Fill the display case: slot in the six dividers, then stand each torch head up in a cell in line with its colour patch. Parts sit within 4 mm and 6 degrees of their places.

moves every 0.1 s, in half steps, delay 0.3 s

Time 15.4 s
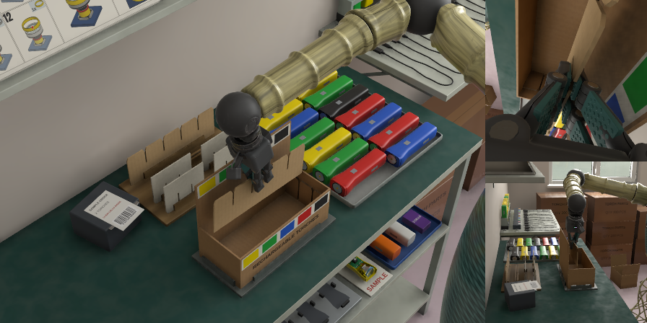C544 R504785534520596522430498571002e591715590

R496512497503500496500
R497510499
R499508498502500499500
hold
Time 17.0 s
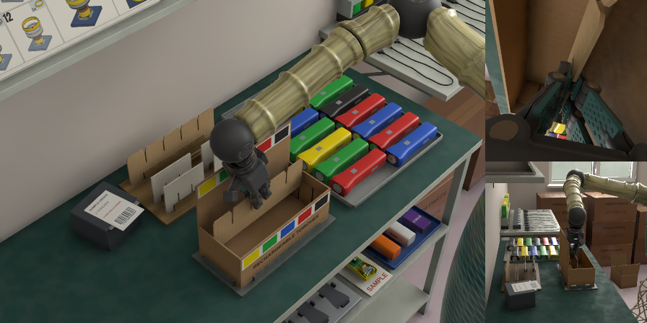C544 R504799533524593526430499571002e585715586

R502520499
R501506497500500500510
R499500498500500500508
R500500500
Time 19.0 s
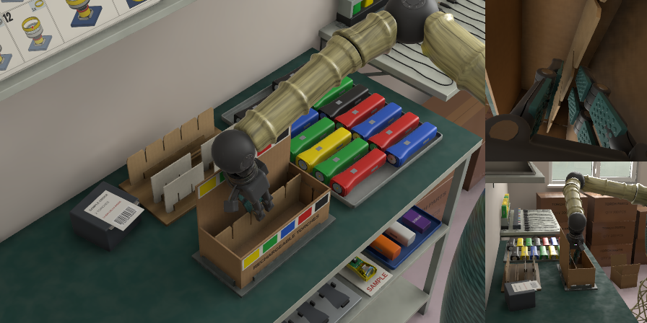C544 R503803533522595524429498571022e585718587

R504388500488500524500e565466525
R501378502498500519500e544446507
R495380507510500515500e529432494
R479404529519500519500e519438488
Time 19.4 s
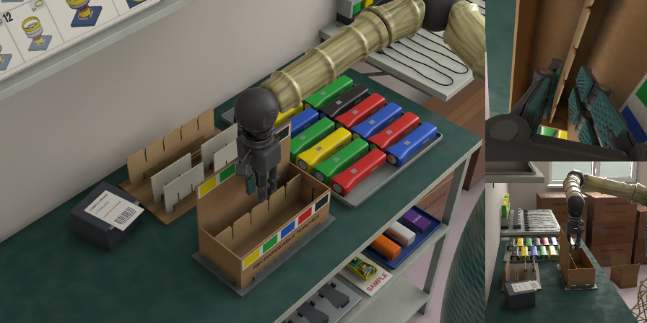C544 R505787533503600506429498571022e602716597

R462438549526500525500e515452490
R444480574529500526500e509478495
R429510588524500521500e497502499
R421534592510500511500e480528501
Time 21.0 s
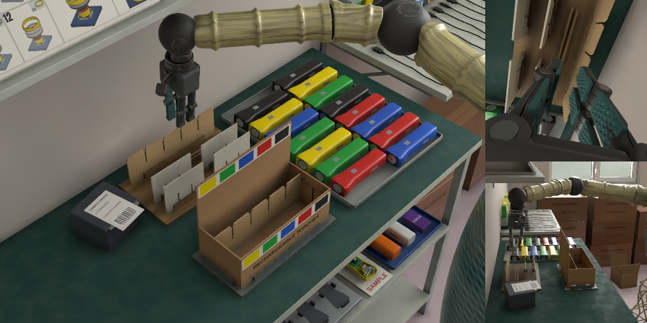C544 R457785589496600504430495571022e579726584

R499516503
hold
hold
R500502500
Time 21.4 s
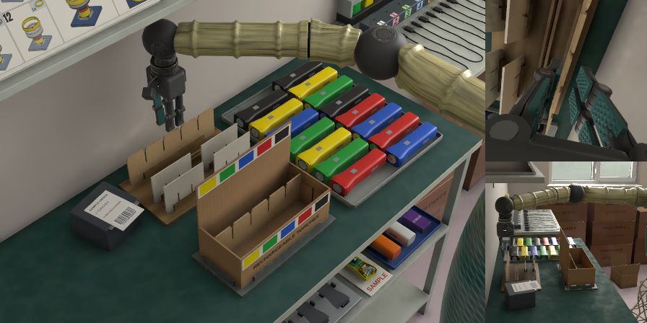C544 R451794596500600500430500571022e569734576

R502512499
R502524499499500498500
R499538498
R499546498e500532500
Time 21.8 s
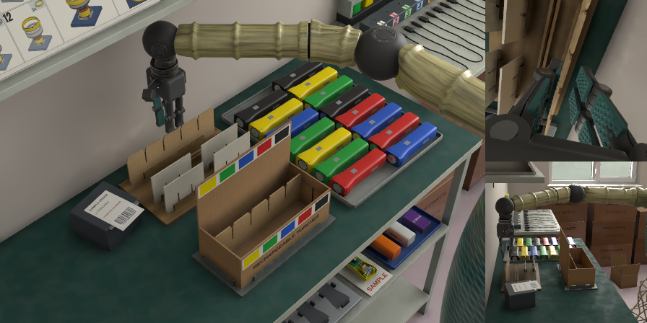C544 R451795596500600501430499571022e569734576

R501544497e504528503
R502532499
R500514500
hold
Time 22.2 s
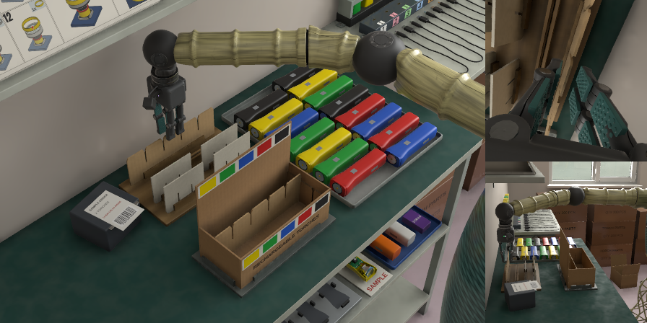C544 R451802596501600500430500571022e569738575

R500500500
R500500500500500500478
hold
hold
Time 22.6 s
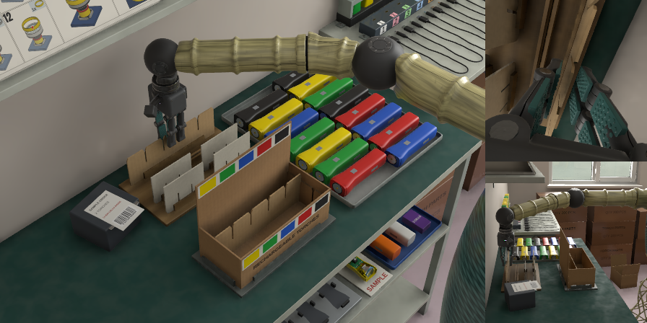C544 R451807596501600500430500571022e569740575

hold
hold
hold
R502484499
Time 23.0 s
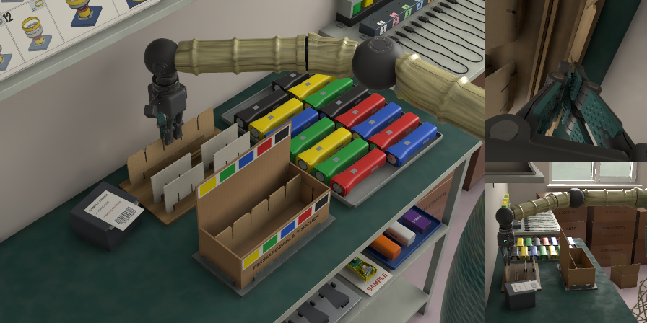C544 R451807596501600500430500571002e569740575

R502464499
R500440500
R501424497e504466500
R508404489501500502500e517452511
R519394479505500504500e538438525
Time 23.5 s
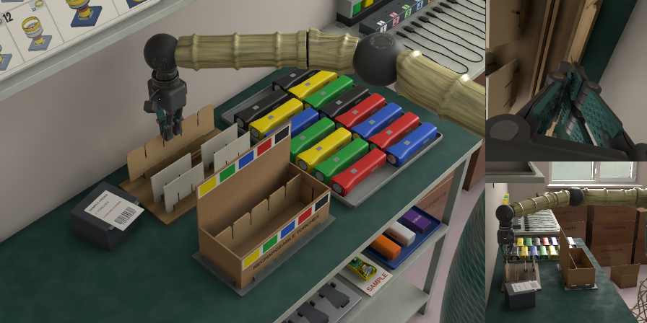C544 R451802596501600501430500571002e569738576

R534406462508500507500e560438541
R549428443510500511500e575444554
R561442430511500512500e587444554
R569440424512500514500e587440547
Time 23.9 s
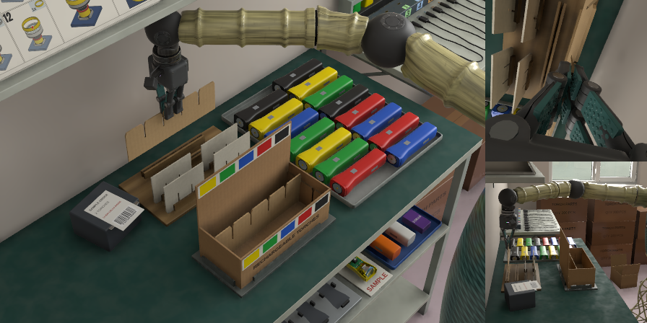C544 R453781593498600503430496571002e573728578

R574438417514500513500e585440537
R576438411514500515500e575442529
R576440411514500515500e566444520
R574438412514500515500e560442512
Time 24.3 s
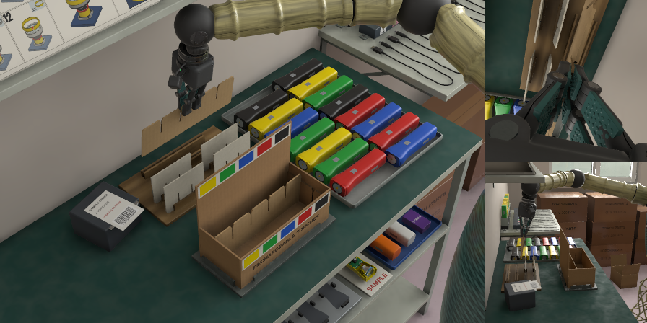C544 R467768578487598514431481570002e590714590

R576440411513500511500e551442503
R578446411507500505500e542450499
R578458406498498496500e529460496
R581470404486498487500e516474496
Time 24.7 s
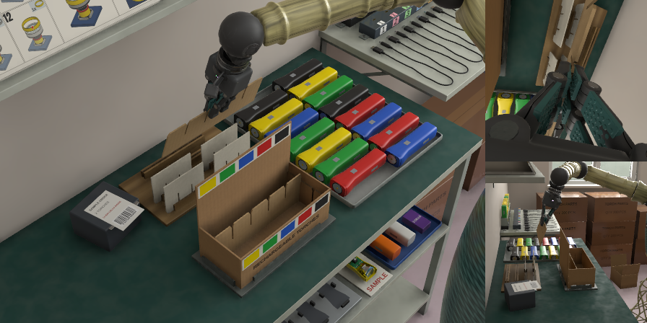C544 R483755559475594525434465567002e606702595

R579482405477500478500e505488497
R573494411473500473500e496504500
R555518431476500474500e488518504
R531552459481500481500e487534509
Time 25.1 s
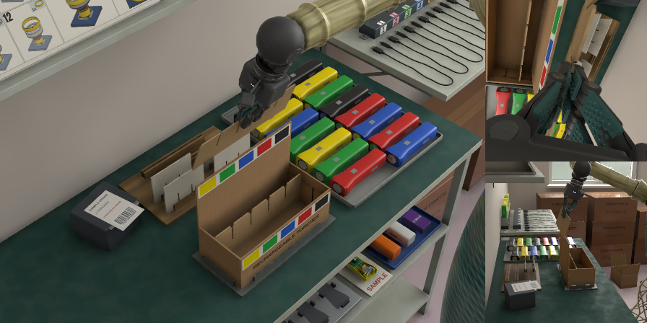C544 R501747539478595522433470567002e613693594

R511576481486500487500e483546511
R501586493491500491500e484552513
R500588496493500495500e486550512
R500588496493500495500e486552512
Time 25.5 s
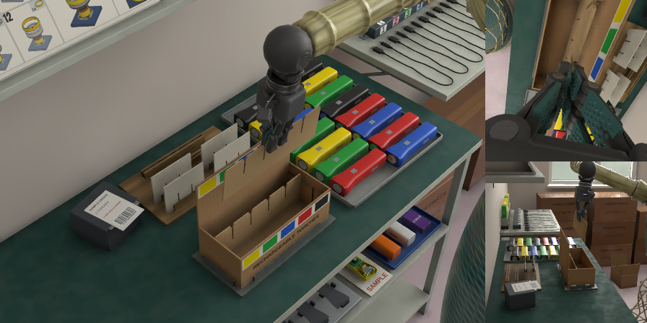C544 R511753527494600507430490571002e612695595

R499576498495500496500e487546509
R500560500495500496500e492534506
R499534498e496522505
R499512498
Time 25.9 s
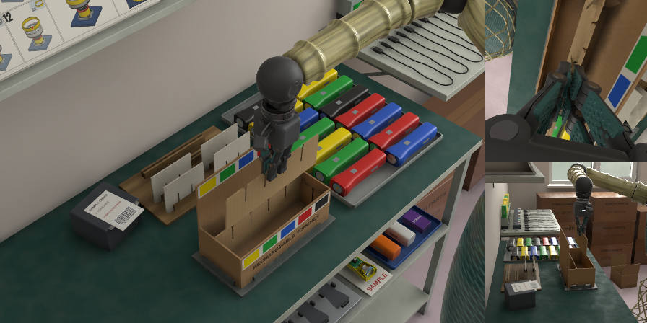C544 R511772526499600502429498571002e608706598

hold
hold
hold
R502510499
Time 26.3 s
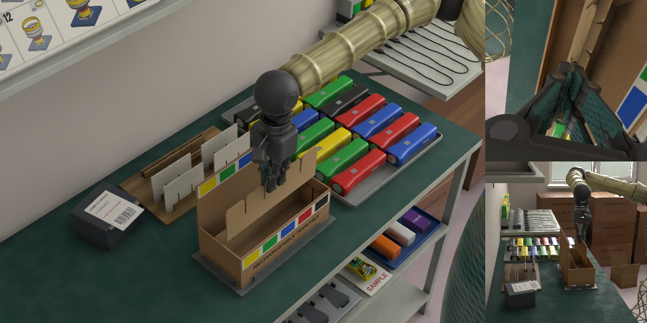C544 R511778526500600500429500571002e607712598

R503522496
R501534497
R500540500e494520501
R500544500e492530502
R500544500500500500500e492528502
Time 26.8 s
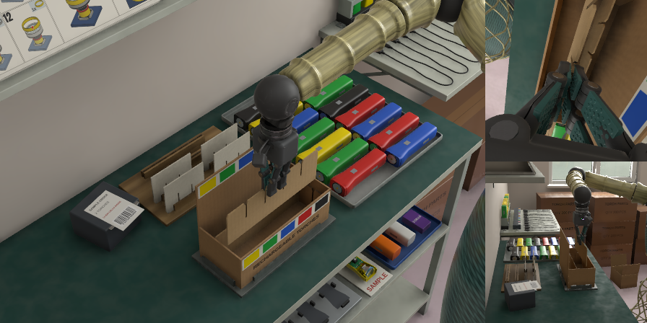C544 R511782526500600500429500571002e607712599

R500548500e492528502
R500554500e491526500
R499556498e491526500
R500556500e491528500
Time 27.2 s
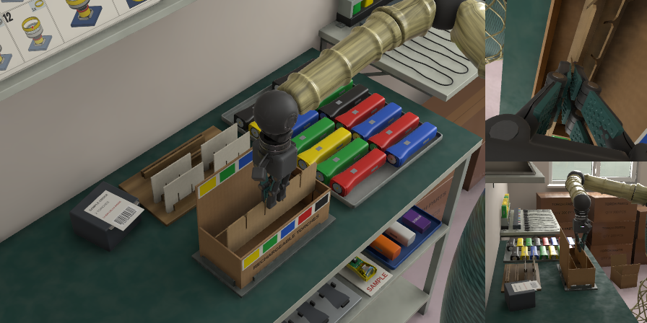C544 R511791526500600500429500571002e605718599

R502546499e494528501
R502534499500500500500e496524502
R502518499e498512501
R500504500500500500510
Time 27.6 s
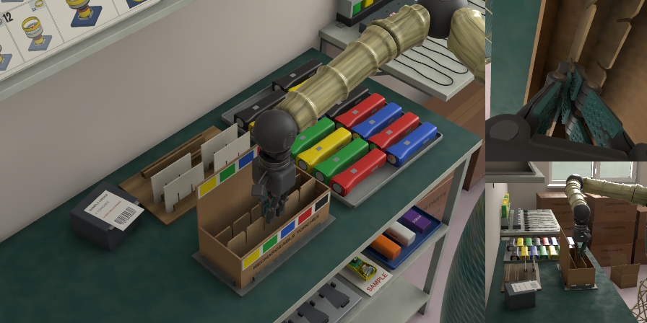C544 R511803526500600500429500571002e604724599

R499500498500500500508
hold
R500500500
hold
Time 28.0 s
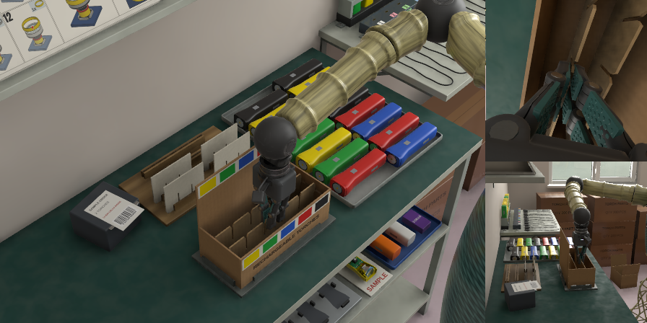C544 R511807526500600500430500571012e603726600

hold
hold
R500482500
R500458500500500500508
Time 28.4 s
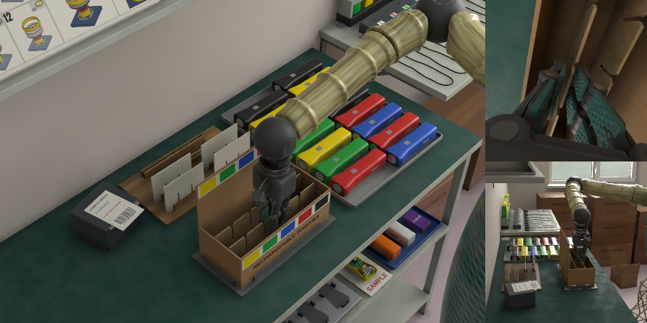C544 R511807526500600500430500571014e603726600

R499424498e507460496
R499398498e512452496
R497380499e515440494
R497374499e510436488
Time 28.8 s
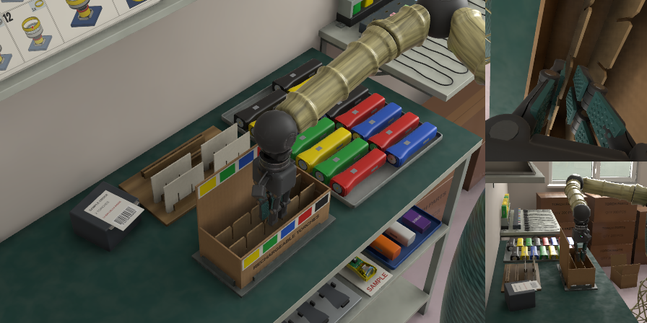C544 R511801526500600500430500571018e604723600

R490374503e506438486
R478384514e501446484
R451418536e487470484
R427454560e473490482
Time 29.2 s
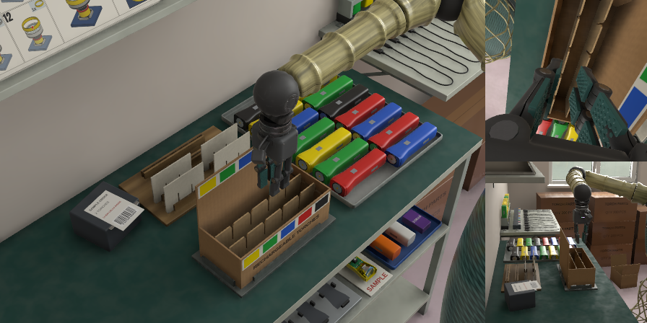C544 R511775526500600500430500571022e607711598

R408492574e460510483
R403522579e451524483
R408552574e449536484
R413574567e449546484
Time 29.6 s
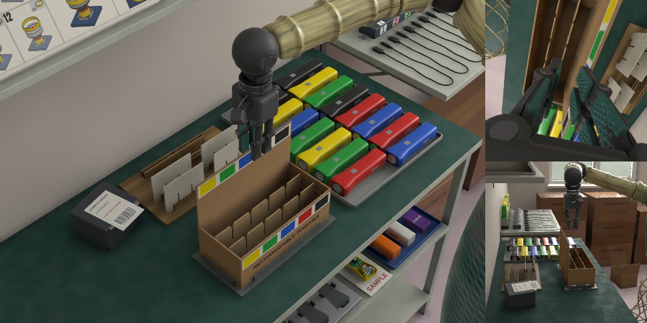C544 R499759535501600500430500571022e605704595

R420590559e450558485
R426596556e452560484
R432600551e452560482
R440596545e456556480
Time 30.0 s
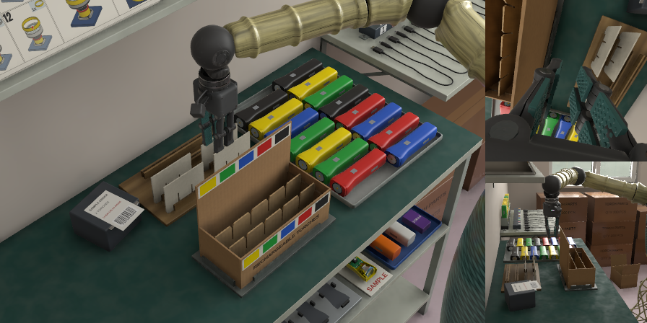C544 R482768549501600499430501571022e594711591

R459576530e470544486
R479552515e486530494
R494526505
hold
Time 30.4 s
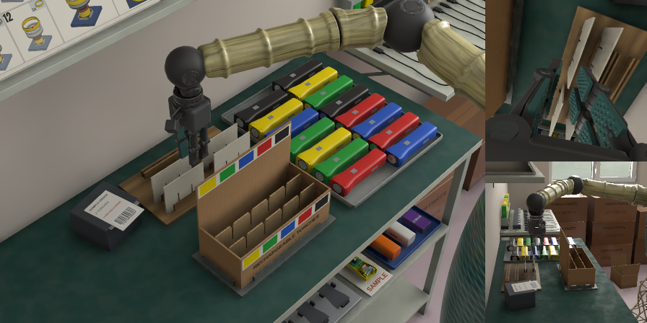C544 R466790561502600499430502571022e583723587

hold
hold
R500514500500502500500
R500528500
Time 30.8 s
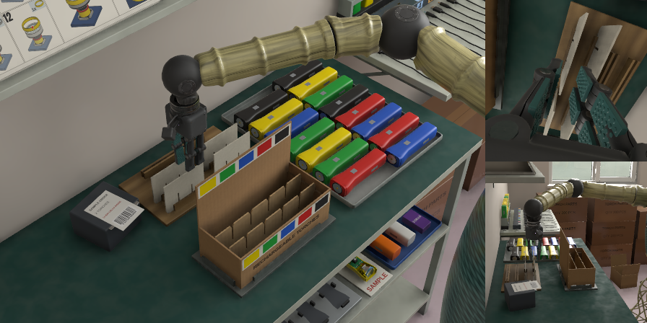C544 R464794562501600500430500571022e581727586

R500542500
R500546500e499530503
R499542498
R499532498
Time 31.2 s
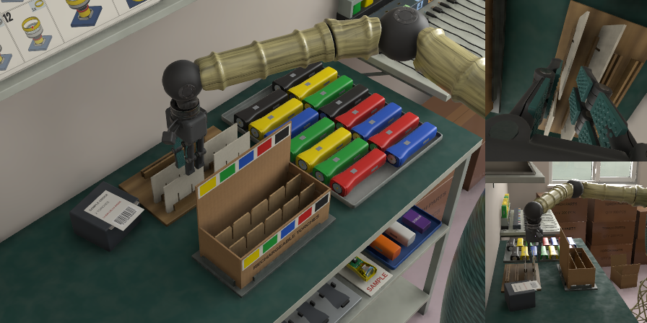C544 R464799562501600500430500572022e581729586

R500516500
hold
hold
R500500500501500502478
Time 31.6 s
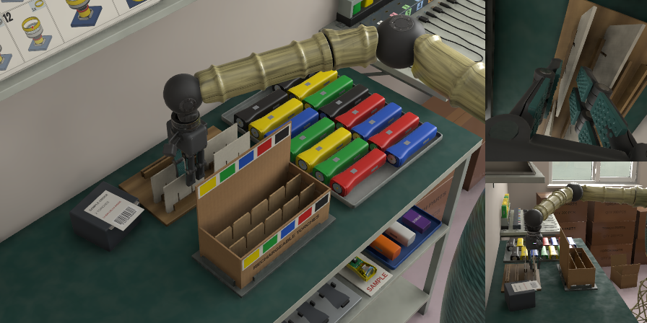C544 R464807562501600500430501572022e581734586

hold
hold
hold
hold
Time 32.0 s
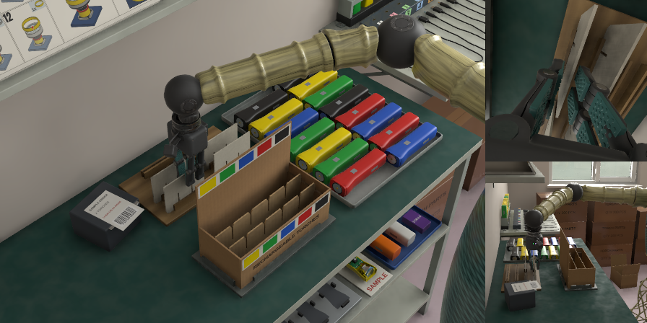C544 R464807562500600500430500572008e581734586

hold
R500484500
R500466500
R499446498e502478499
R501432497e501470497
R498416492499502498500e498456492
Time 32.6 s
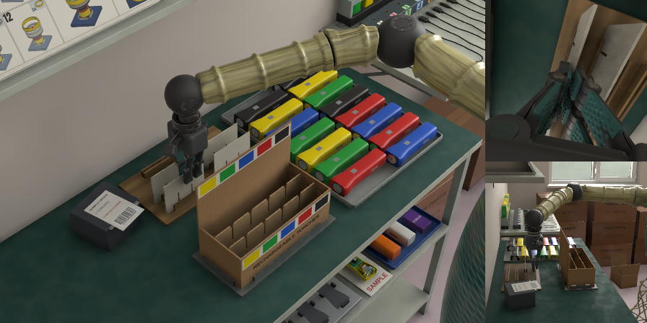C544 R464806562500600500430500572002e581733586

R494406480499508498500e495448487
R489424447502518499500e482458478
R481452415502530499500e467470467
R475474394500538500500e458474458
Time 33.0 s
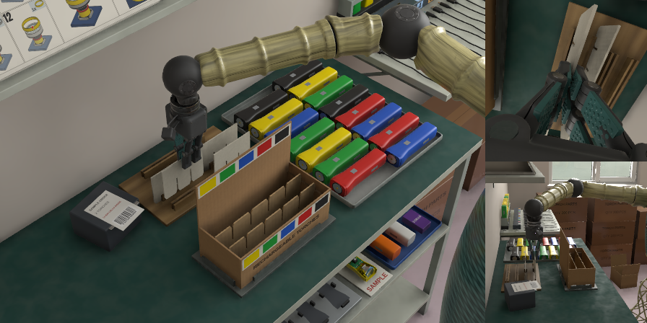C544 R464792561500600500431500572002e582726586

R474480383499540498500e452476450
R475484378499542498500e450482447
R478484379500544500500e456482449
R493486382498548501500e467480458
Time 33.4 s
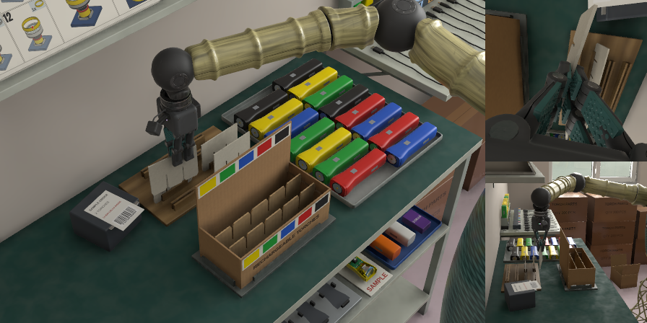C544 R460779545500600501446499584002e576718579

R510488389498550501500e476478467
R529490399500552500500e491470478
R545494407499552498500e501470488
R559496418497552499500e511468499
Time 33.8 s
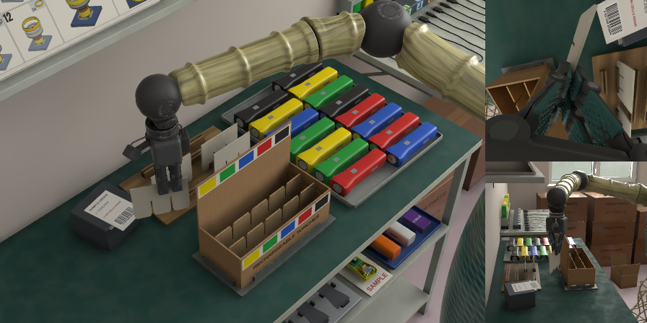C544 R457776519501600501477500597002e566713568

R567498429497550499500e516470505
R575498450499550498500e525470514
R578498473499552498500e535470525
R582500516499548498500e556470543
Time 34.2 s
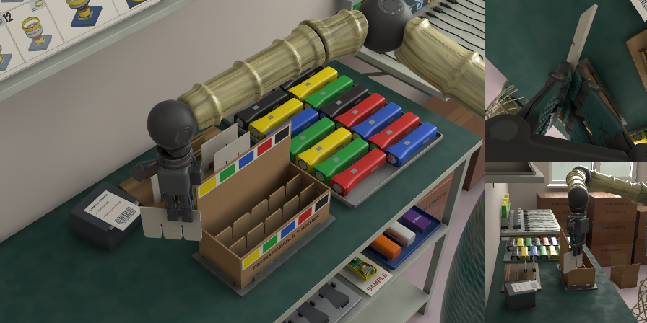C544 R466775499500600501516499599002e566707564

R583500556499544498500e574476561
R577502580497540499500e581484566
R567506582499534498500e579490561
R546514559501522497500e553502542
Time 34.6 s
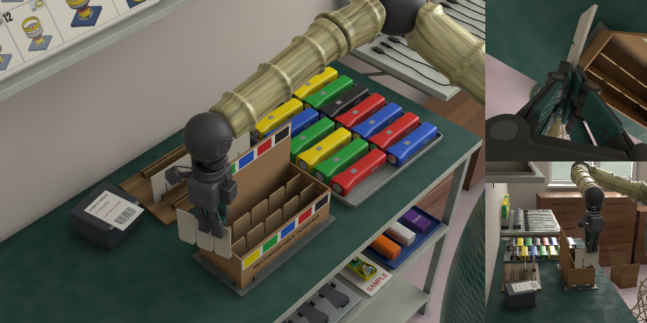C544 R482775493500600501550499586002e573699570

R525520530501510497500e528506524
R508518512
R500506504500500500500
hold
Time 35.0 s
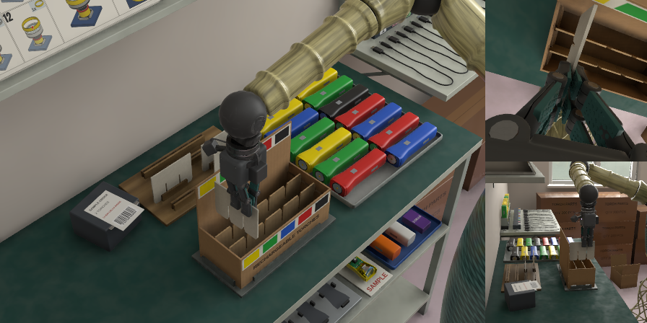C544 R496776508500600500570500572002e588698582

hold
R496506506
R494514510
R496524509
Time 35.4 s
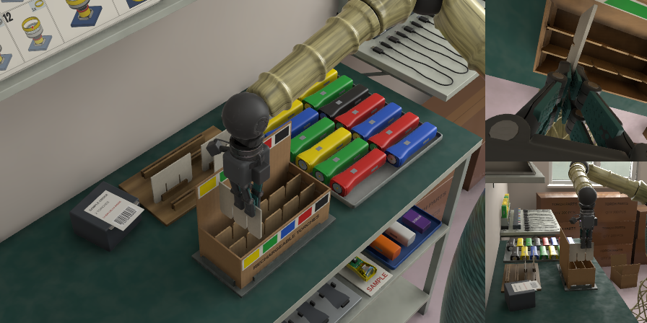C544 R497779510501600500571500571002e590698583

R497534504
R500540500e492518502
R499544498e491526505
R500550500e491528505
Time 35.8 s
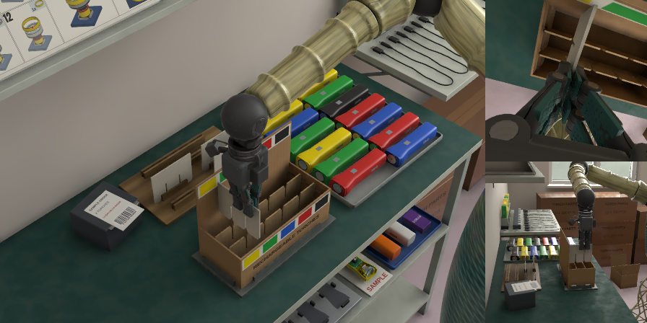C544 R496781512501600500571500571002e589699584

R500556500e487530502
R502560499e487532502
R500560500e487532502
R500552500e489526501
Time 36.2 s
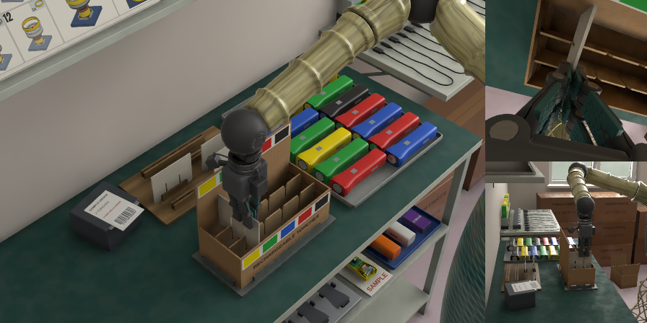C544 R496791512501600500570500571002e587704584

R500540500e491520500
R502520499e495510498
R502506499500502500510e501504502
R500500500500502500508e500502500
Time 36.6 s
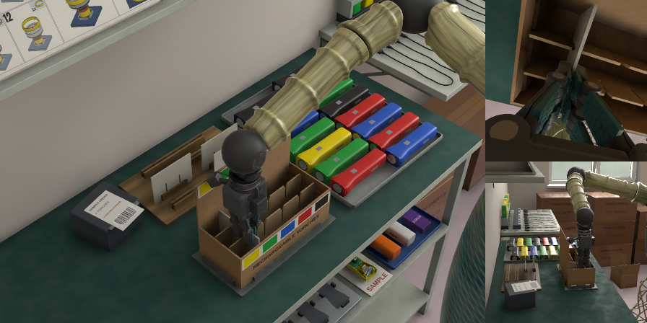C544 R496804512501600500570500571002e585711584

hold
hold
hold
hold
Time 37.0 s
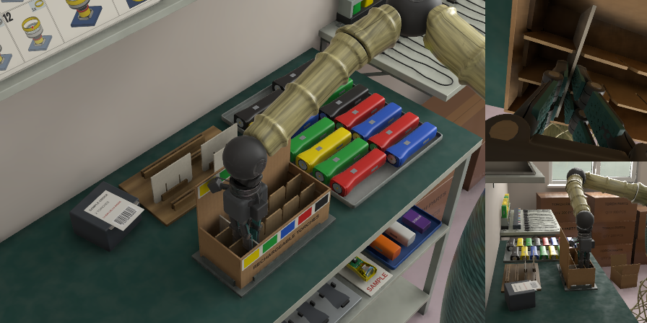C544 R496806512501600500571500570014e584712585

R500482500
R500460500500498500508e509478500
R502424499501496502500e516464501
R504398503500492500500e522452500
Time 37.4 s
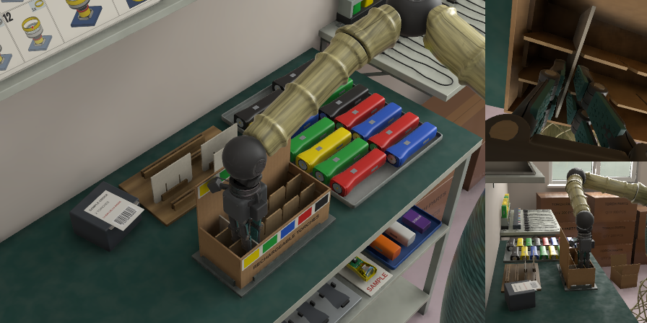C544 R496806512501600500571500570014e584712584

R508380507500482500500e530446501
R511374512500472500500e535448502
R511376521500466500500e539452505
R507386535500460500500e536466509
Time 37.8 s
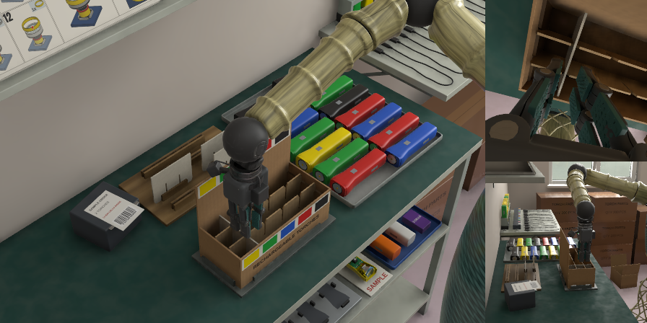C544 R497792512500600500569500573022e588705585

R494416564500454500500e533490517
R484450596502450499500e533514526
R477482617501448497500e528530528
R476504625500446500500e525540530
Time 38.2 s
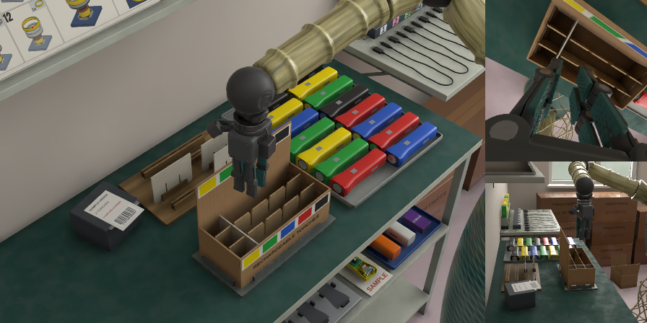C544 R499765517500600500549500587022e596695586

R479526621500446500500e523548531
R486546617500446500500e519550528
R491566610503446501500e522556529
R497582603503446501500e522564529
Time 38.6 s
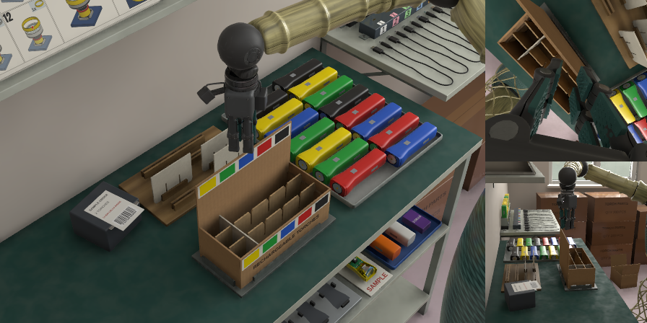C544 R495759536501600500517500598022e602700592

R498588598501446502500e520564526
R500590597501446502500e521560523
R501586594501448502500e516554519
R502582587503452501500e514550515
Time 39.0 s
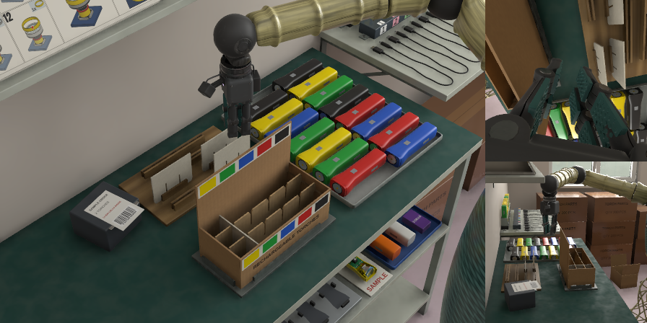C544 R492771563501600500472500596022e607712598

R502562564503464501500e507540510
R500538538503478501500
R499516516501490502500
R500506504
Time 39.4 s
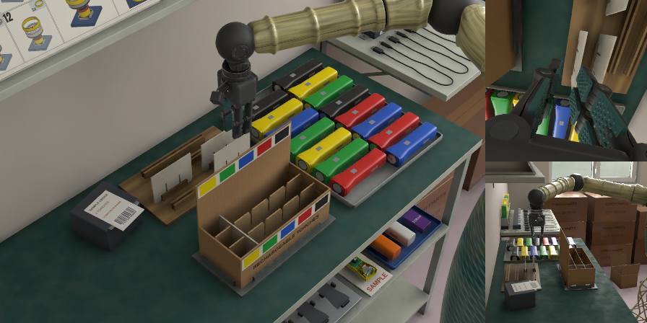C544 R492789584501600500438501578022e610724603

R500502500
hold
R499502498
R499512498
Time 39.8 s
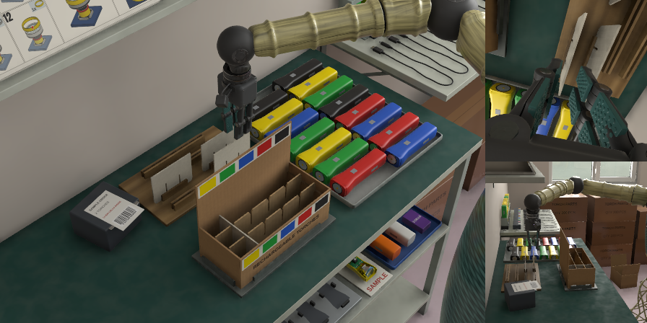C544 R492795589500600500430500572022e611728603

R502524499
R502540499e496522502
R500546500e496528502
R499542498e494526501
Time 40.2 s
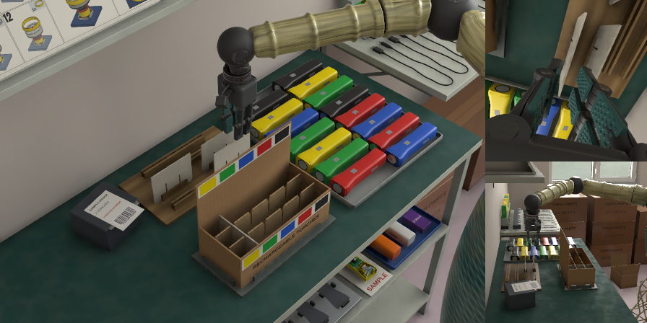C544 R492796589500600500430500572022e611728603

R499530498
R502518499
R500506500
hold
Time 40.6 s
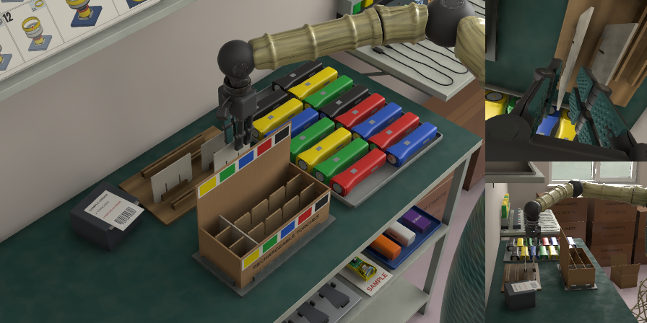C544 R492805589500600500430500572022e610733604

R499498498500500500478
hold
hold
hold
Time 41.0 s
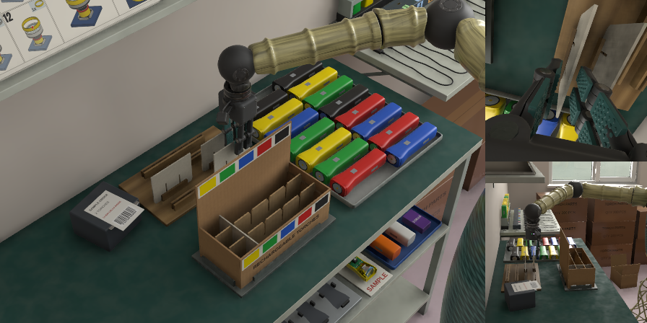C544 R492807589500600500430500572022e610734604

hold
hold
R500482500
R500464500
R500442500e499474498
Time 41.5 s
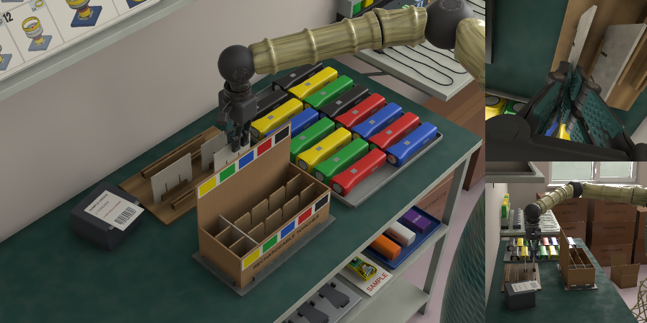C544 R492807589500600500430500572002e610734604

R501424497e504470498
R500400491500502500500e502452495
R504384478499508498500e503440492
R508382453499518498500e501434488
